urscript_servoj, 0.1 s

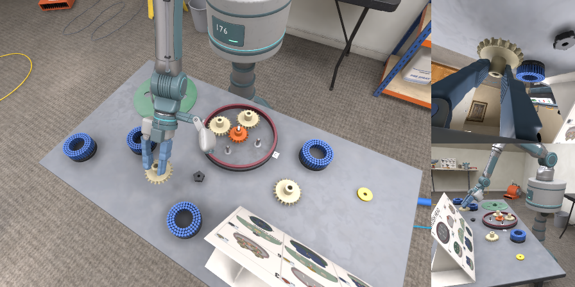R joints -9 62 95 -10 -19 6, 747 126 93, 65 16 -75, -24 97 0, 26. Torso joints 292. Base. Camera 871 437 694, -41 -31 -86, -54 84 -5
servoj([-0.1546, 1.0905, 1.6546, -0.1700, -0.3399, 0.0981])
rq_move(181)
set_torso([0.292])
set_base([0.000, 0.000, 0.0000])

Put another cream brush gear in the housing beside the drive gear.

servoj([-0.1948, 0.9891, 1.8204, -0.1348, -0.4019, 0.0656])
rq_move(255)
